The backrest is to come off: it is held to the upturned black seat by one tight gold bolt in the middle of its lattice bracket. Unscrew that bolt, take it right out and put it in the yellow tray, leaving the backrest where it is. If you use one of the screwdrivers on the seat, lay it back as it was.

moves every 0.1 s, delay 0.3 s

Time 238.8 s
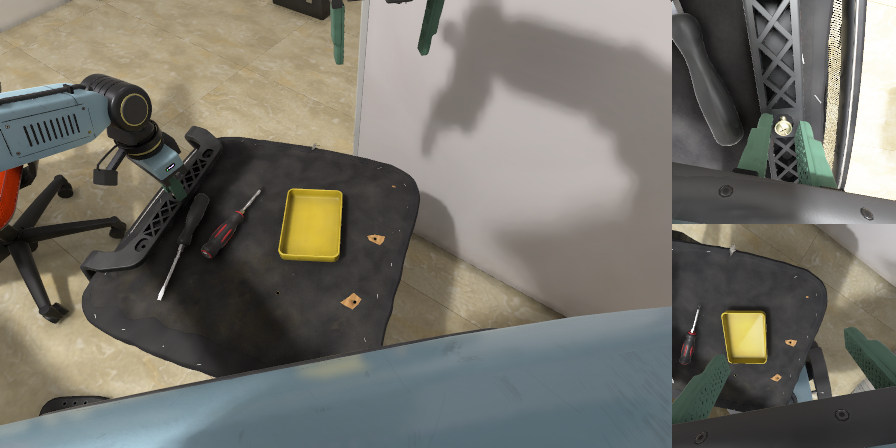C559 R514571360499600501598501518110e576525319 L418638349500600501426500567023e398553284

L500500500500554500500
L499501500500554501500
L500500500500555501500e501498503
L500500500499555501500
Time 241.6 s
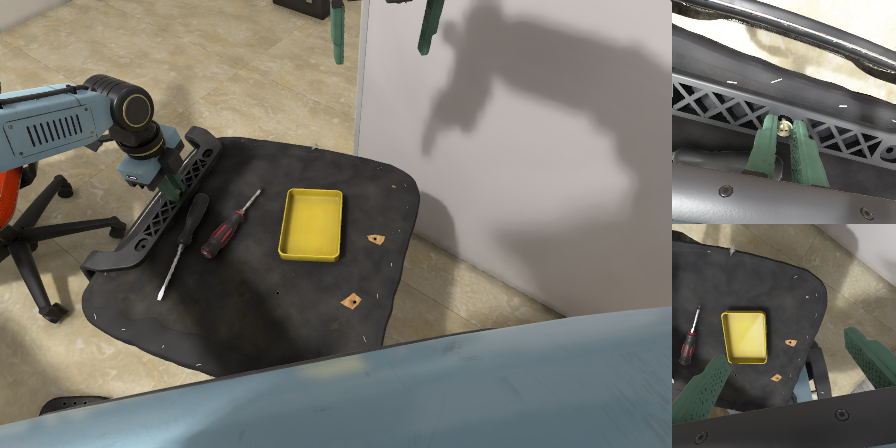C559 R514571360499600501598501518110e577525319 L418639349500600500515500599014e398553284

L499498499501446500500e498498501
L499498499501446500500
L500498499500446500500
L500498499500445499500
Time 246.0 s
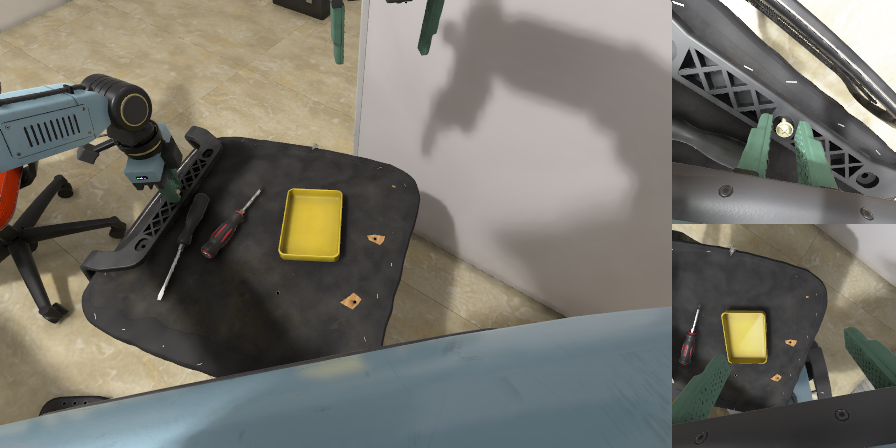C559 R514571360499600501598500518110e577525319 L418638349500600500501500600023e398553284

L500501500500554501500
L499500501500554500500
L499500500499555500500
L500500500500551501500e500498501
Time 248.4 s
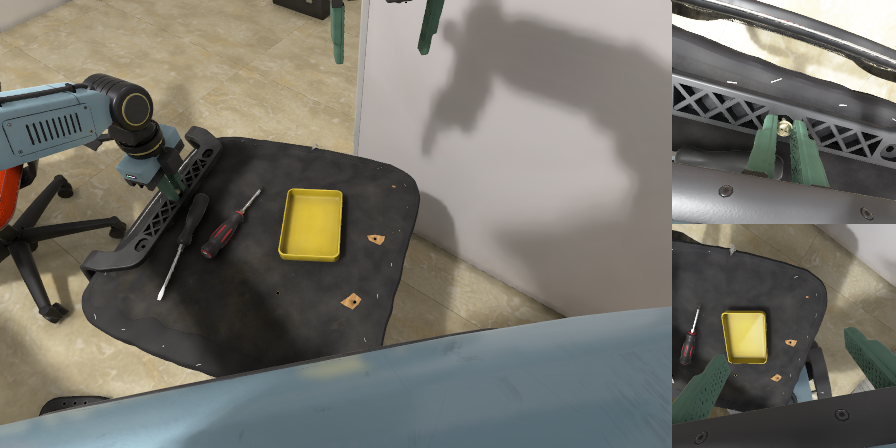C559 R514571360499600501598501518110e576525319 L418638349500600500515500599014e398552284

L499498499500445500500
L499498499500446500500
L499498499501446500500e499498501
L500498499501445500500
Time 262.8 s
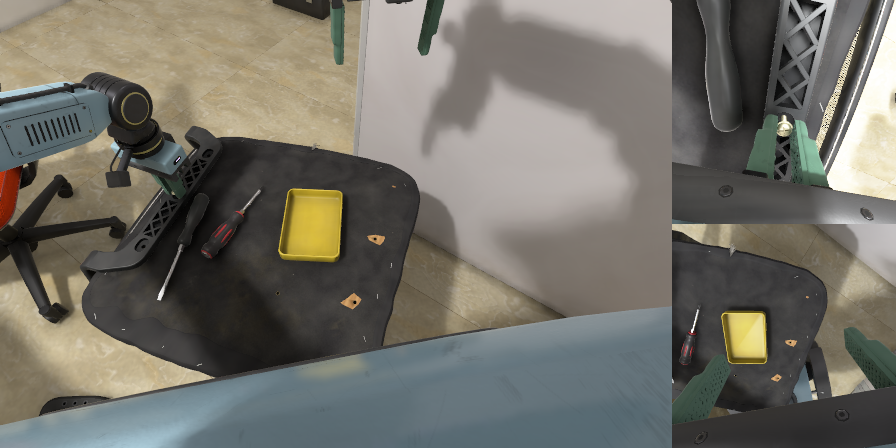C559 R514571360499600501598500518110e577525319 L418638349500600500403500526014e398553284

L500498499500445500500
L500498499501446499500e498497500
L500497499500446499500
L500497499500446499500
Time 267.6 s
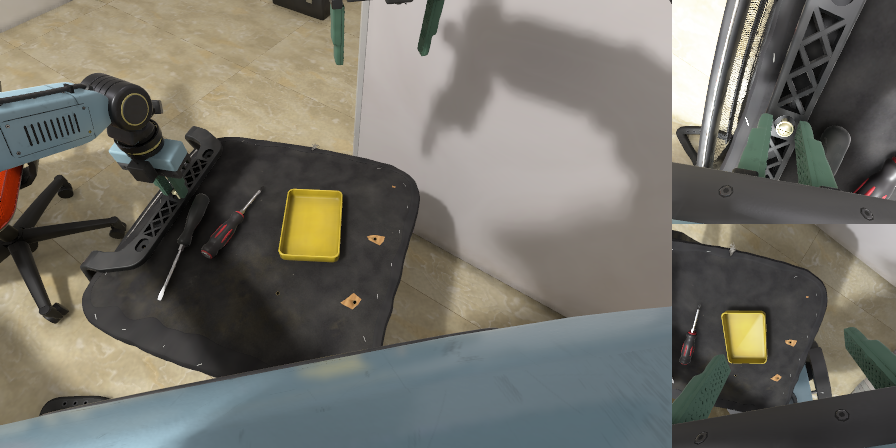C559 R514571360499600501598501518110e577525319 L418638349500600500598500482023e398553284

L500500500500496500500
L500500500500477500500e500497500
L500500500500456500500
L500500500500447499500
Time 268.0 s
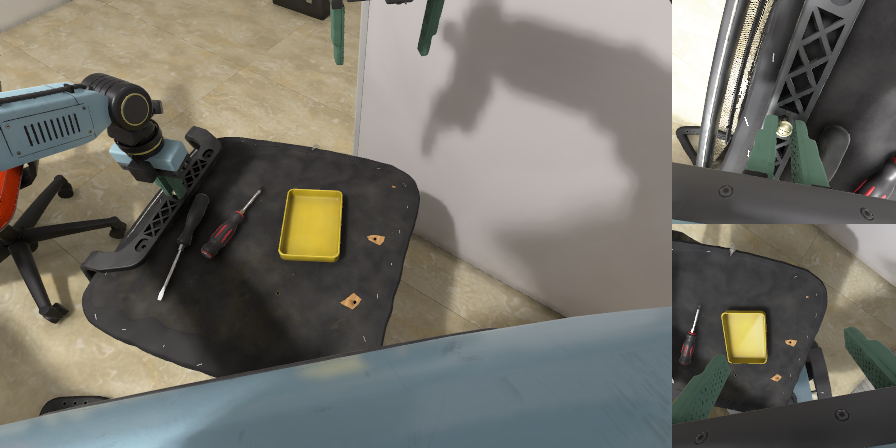C559 R514571360499600501598501518110e576525319 L418638349500600500598500482014e398553284

L500499500501446499500e499499500
L500499500500446500500
L500499500500446499500
L500499500501445499500e498499499
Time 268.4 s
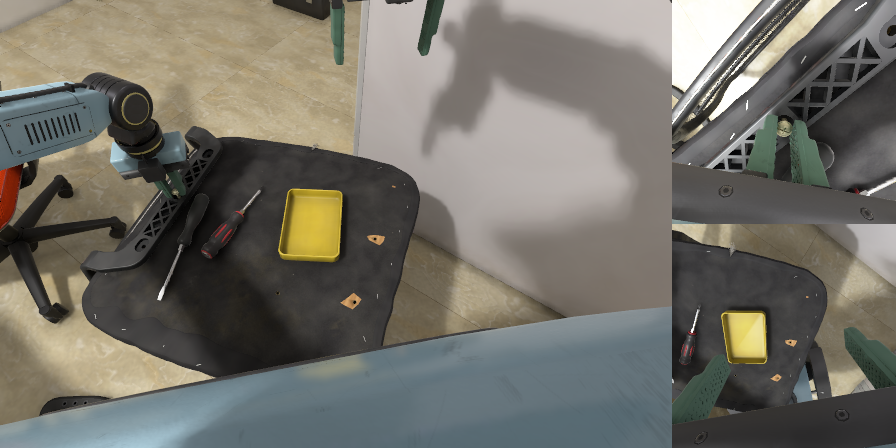C559 R514571360499600501598501518110e576525319 L418638349500600500593500537014e398553284

L500499500501445499500
L500499500500446500500
L500499500500446500500e500498499
L500499500501446499500
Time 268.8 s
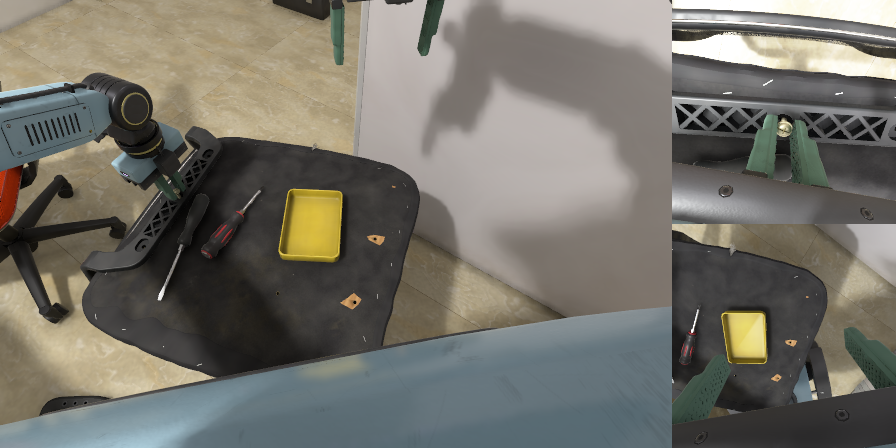C559 R514571360499600501598500518110e577525319 L418638349500600500535500594014e398552284

L500498500501446499500
L500498500501445500500e498499499
L500498500500445500500
L500498500500446499500
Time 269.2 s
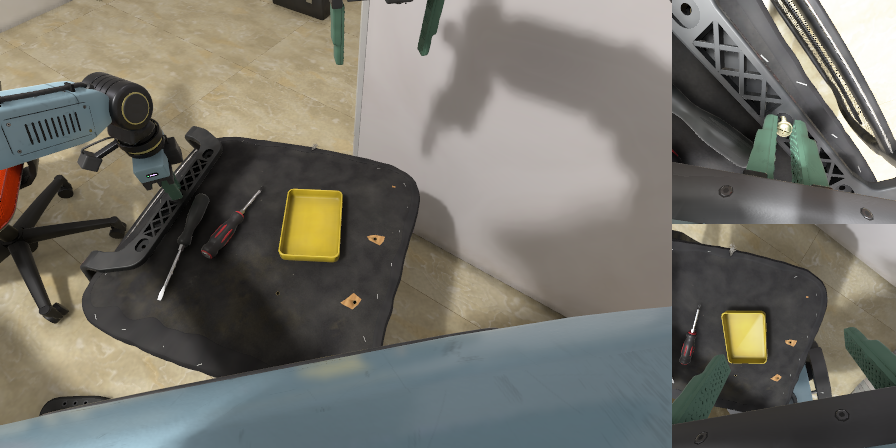C559 R514571360499600501598501518110e576525319 L418638349500600500455500589014e398553284

L500498499501446500500e498497499
L500498499501445500500
L500498499500445499500
L500498499500446499500e499499500
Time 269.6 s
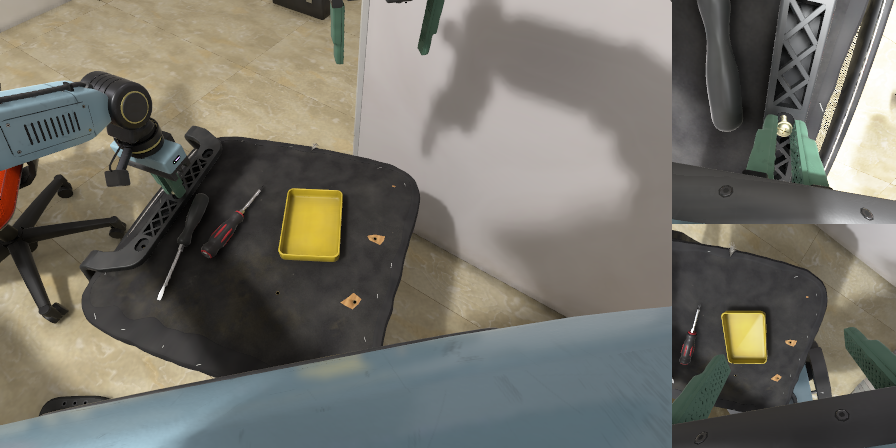C559 R514571360499600501598501518110e577525319 L418637349500600500403500526014e398553284

L500497499500446500500
L500497500500446499500
L500497500501445499500
L500497500501445500500e499498500
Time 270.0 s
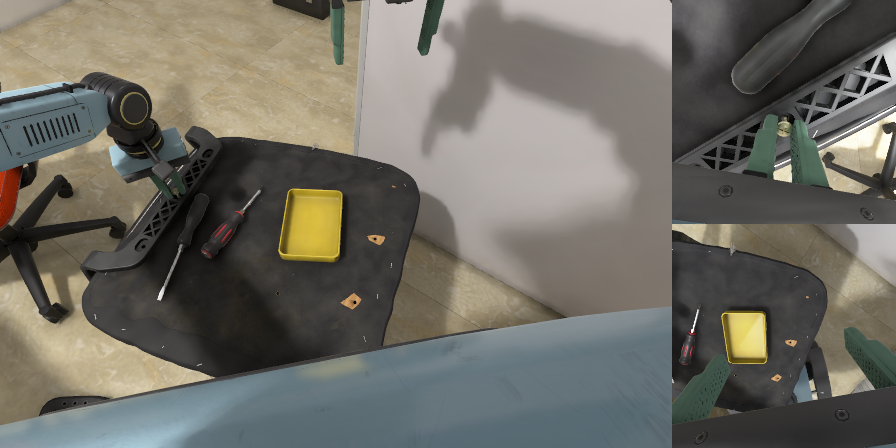C559 R514571360499600501598500518110e577525319 L418638349500600500416500446014e398553284

L500497500501446499500
L500497500501446499500
L500497500501446500500e499498500
L500497500500445500500
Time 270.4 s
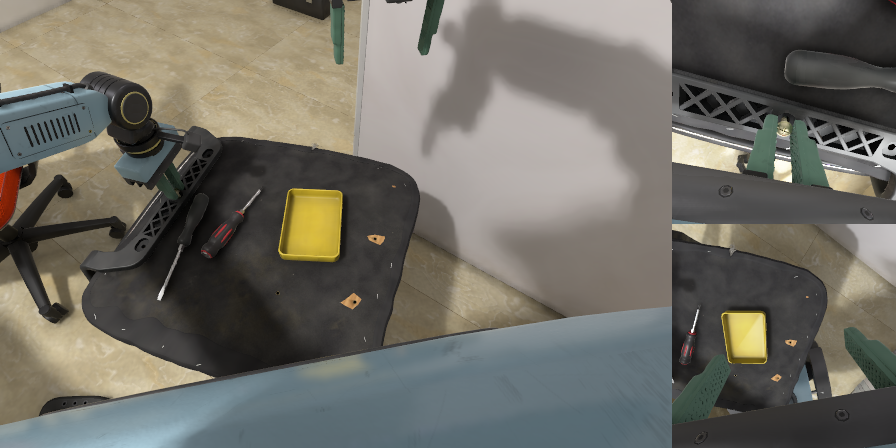C559 R514571360499600501598501518110e577525319 L418638349500600500484500401014e398553284

L500496500500449499500
L500496500501469500500
hold
L500497500500498500500
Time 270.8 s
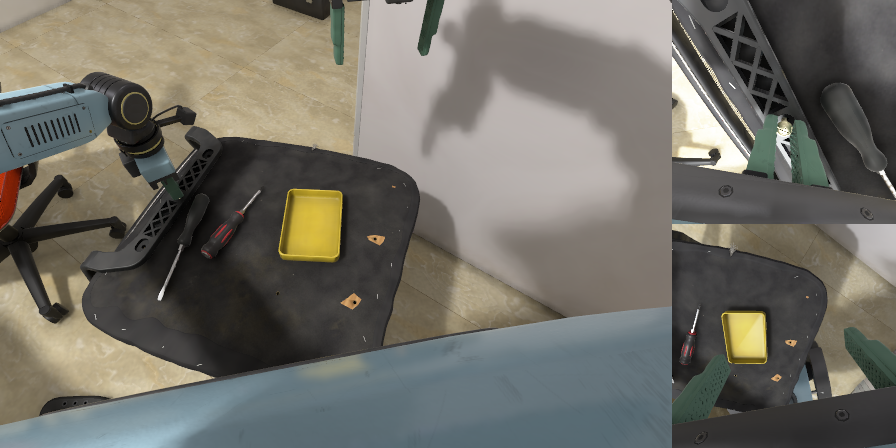C559 R514571360499600501598501518110e577525319 L418638349500600500563500422014e398554283

hold
hold
L500497500500524500510e499495501
L500497500500547501509
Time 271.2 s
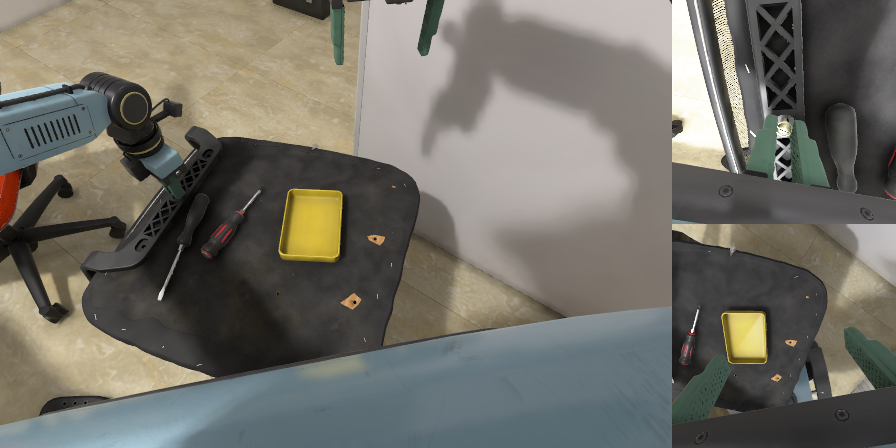C559 R514571360499600501598500518110e577525319 L418638349500600500582500442014e398554283

L500498499500554501500
L500502498499554500500
L500502499499554500500e501498501
L501501500500554501500
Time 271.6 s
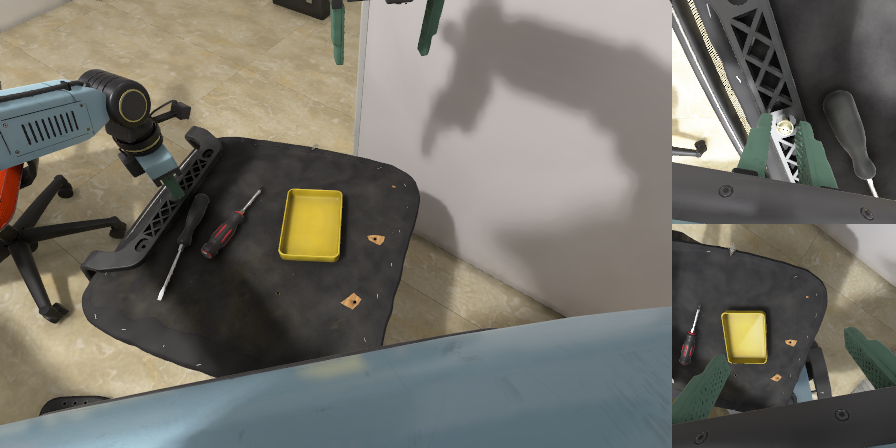C559 R514571360499600501598501518110e576525319 L418636349500600500557500418023e397553284

L500500500500555501500
L500501499499555500500
L500501500499554500500e501498501
L500500500500554501500
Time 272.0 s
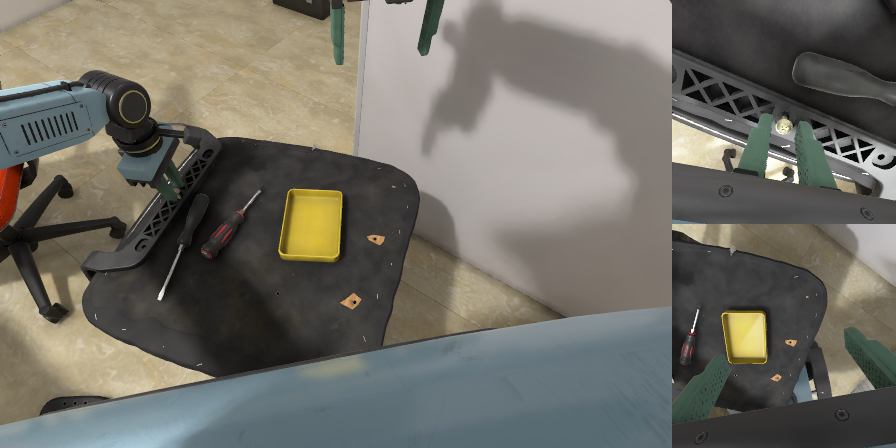C559 R514571360499600501598501518110e576525319 L418637349500600500478500403023e397553284

L500500500500555501500
L500500500499555500500
L500500500499554500500e501498501
L500501500500554501500
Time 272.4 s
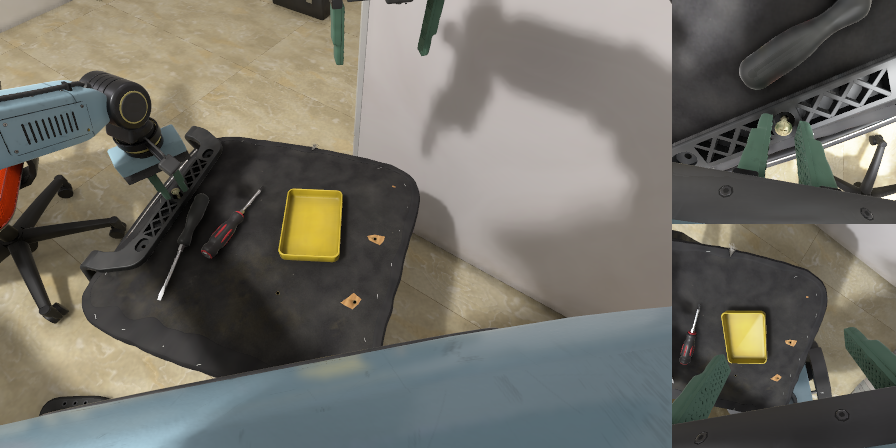C559 R514571360499600501598501518110e576525319 L418637349500600500413500451023e397552284

L500500501500554501500
L500500500500554500500
L500500500500555500500e500498502
L500501500500555501500
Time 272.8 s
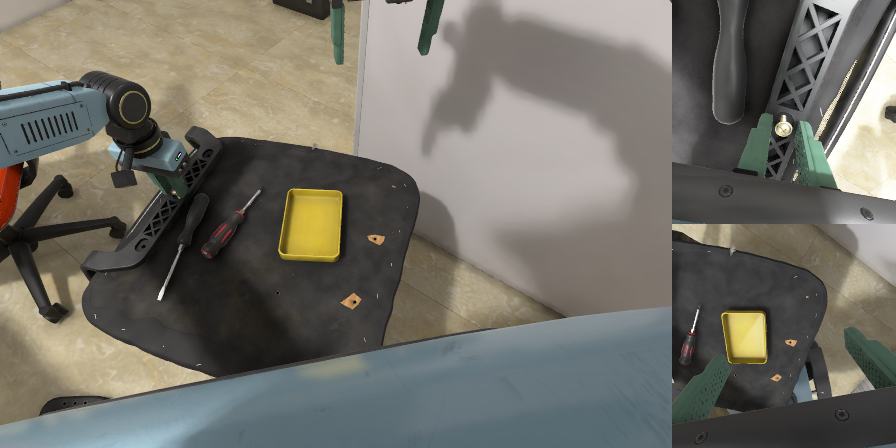C559 R514571360499600501598501518110e576525319 L418637349500600500405500532023e397552284

L500500500500554501500
L500500500499554501500
L499500500499555501500e501498501
L500501500500555500500
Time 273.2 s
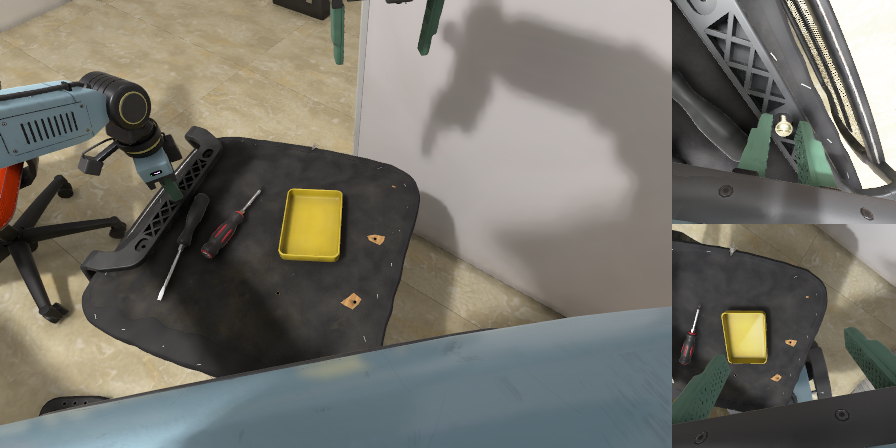C559 R514571360499600501598501518110e576525319 L418637349500600501461500592023e397552284

L500500500500554500500
L500500500500554501500e501498502
L500500500500554501500
L500500500499554500500
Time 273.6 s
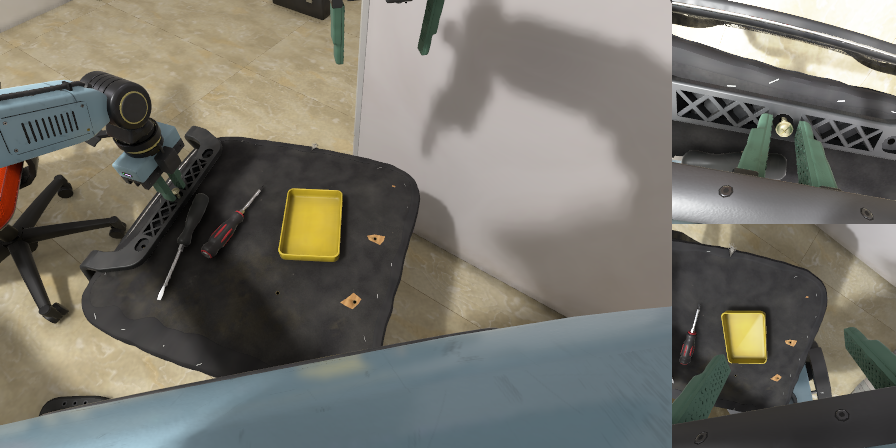C559 R514571360499600501598501518110e576525319 L418637349500600500542500591023e397552284

L500501499499555500500
L500500500500551500500e500498501
L500500500500531501500
hold
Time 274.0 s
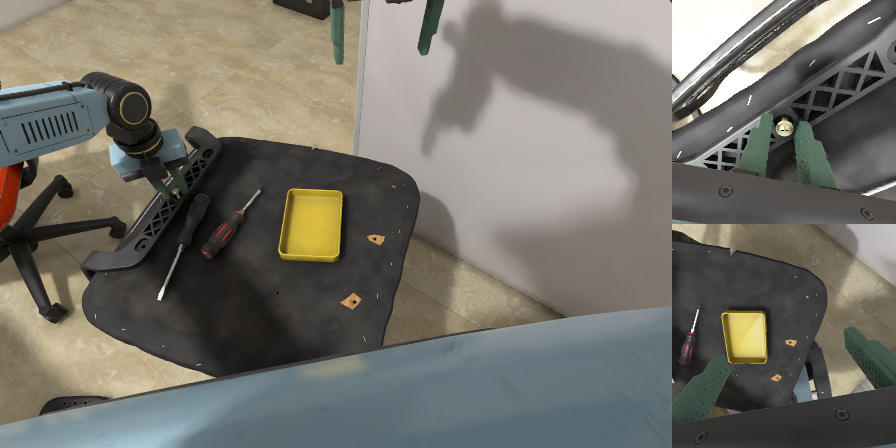C559 R514571360499600501598501518110e576525319 L418638349500600500595500531023e398552284

L500501500500502500500
L499500500500500500477
hold
hold
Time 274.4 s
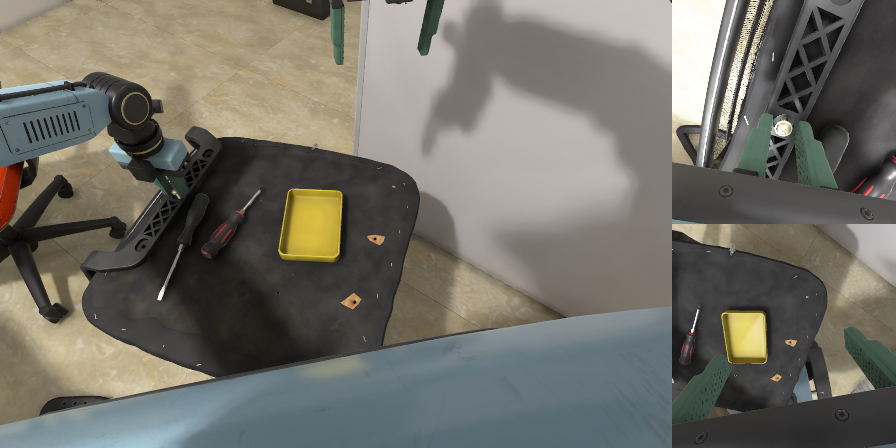C559 R514571360499600501598501518110e576525319 L418638349500600500598500482023e398551285

hold
L500500500500496500500
L500500500500477499500
L500500500501456499500
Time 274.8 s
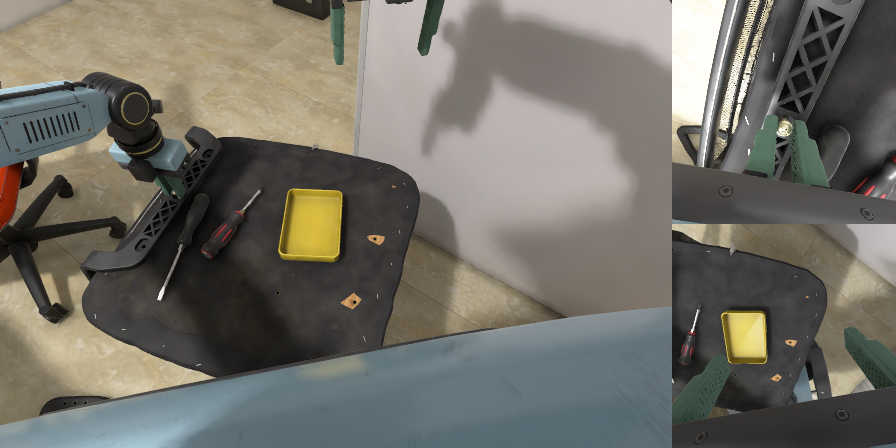C559 R514571360499600501598501518110e576525319 L418638349500600500598500482014e398551284

L500500500501447500500
L500500500500446499500e500499500
L500499500500446499500
L499499500500446500500
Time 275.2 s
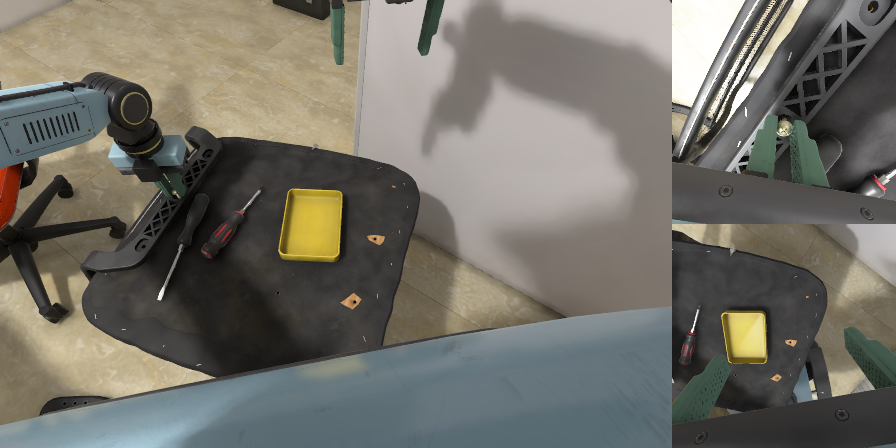C559 R514571360499600501598501518110e576525319 L418638349500600500599500517014e398552284

L499499500501445499500e499499501
L499499500501445499500
L499499500501446500500
L499499500500446500500
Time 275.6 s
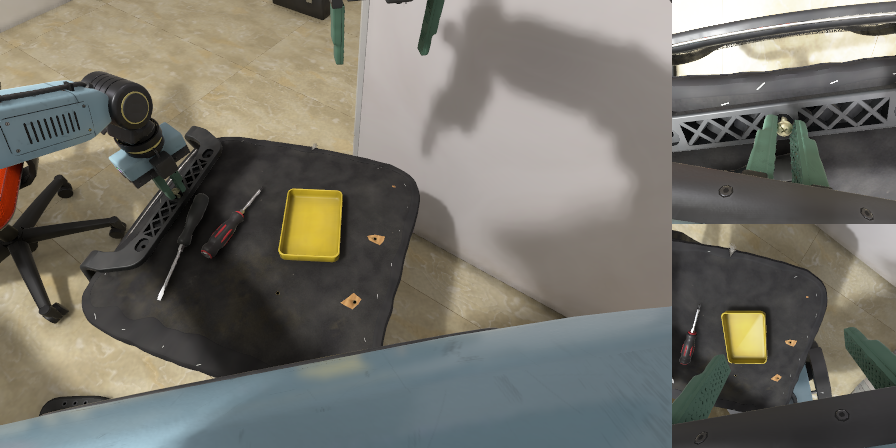C559 R514571360499600501598501518110e577525319 L418637349500600500554501584014e398552284

L499499500500445499500e499499499
L499499499501445500500
L499498499501446500500
L499498499500446500500e499498499
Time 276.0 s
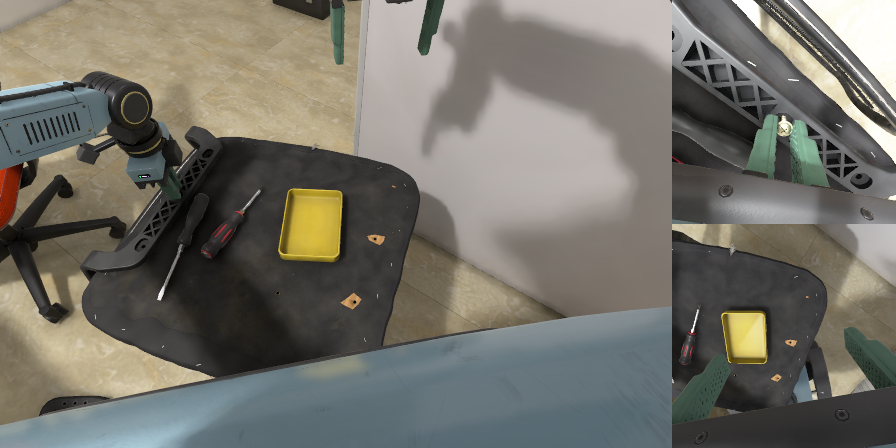C559 R514571360499600501598501518110e577525319 L418637349500600500474500597014e398553284

L499498499500445500500
L500498499500445500500
L500498499500446499500e499499500
L500498499500446499500
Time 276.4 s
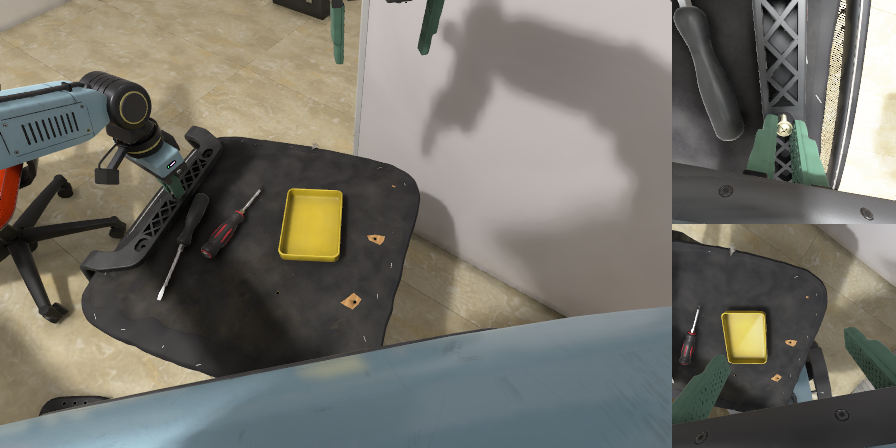C559 R514571360499600501598501518110e577525319 L418637349500600500411500545014e398552284

L500498499500446500500
L500498499500446500500e499498499
L500497499501445499500
L500497499501445499500
